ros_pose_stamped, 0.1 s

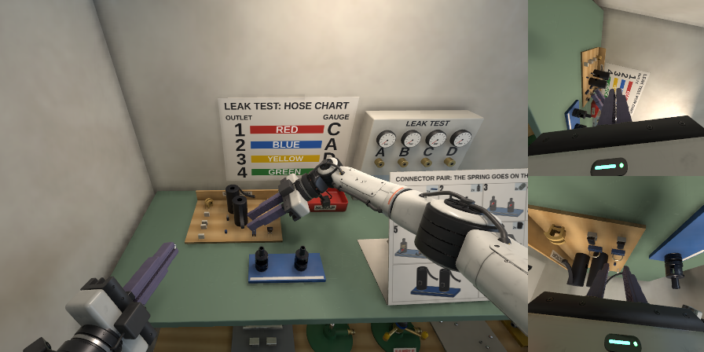R 657 -107 59, 16 77 -61, -98 20 0, 33. L 505 89 164, 89 -43 -11, 25 27 93, 4. Base. Camera 156 -20 557, 80 -19 -56, -23 -97 0
right_pose: {position: {x: 0.6575, y: -0.1069, z: 0.0587}, orientation: {x: -0.569, y: 0.695, z: 0.277, w: 0.342}}
right_gripper: {position: 0.0330}
left_pose: {position: {x: 0.5052, y: 0.0891, z: 0.1645}, orientation: {x: 0.550, y: 0.502, z: 0.248, w: 0.619}}
left_gripper: {position: 0.0040}
base: {forward: 0.0000, left: 0.0000, turn_left: 0.000}

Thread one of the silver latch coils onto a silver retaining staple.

right_pose: {position: {x: 0.6573, y: -0.1100, z: 0.0527}, orientation: {x: -0.563, y: 0.698, z: 0.280, w: 0.342}}
left_gripper: {position: 0.0059}
